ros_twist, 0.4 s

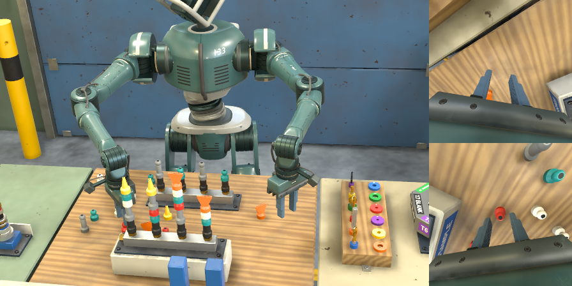R 591 -218 55, -1 -1 -100, -81 -59 1, 36. L 628 266 106, 0 -1 -100, 67 -74 1, 36. Base. Camera 2057 207 1179, -86 -8 -51, -6 100 -6

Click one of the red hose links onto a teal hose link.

right_twist: {linear: {x: 0.000, y: 0.000, z: -0.028}, angular: {x: 0.00, y: 0.00, z: 0.00}}
right_gripper: {position: 0.036}
left_twist: {linear: {x: 0.000, y: 0.003, z: -0.001}, angular: {x: 0.00, y: 0.00, z: 0.00}}
left_gripper: {position: 0.036}
cmd_vel: {linear: {x: 0.000, y: 0.000}, angular: {z: 0.000}}
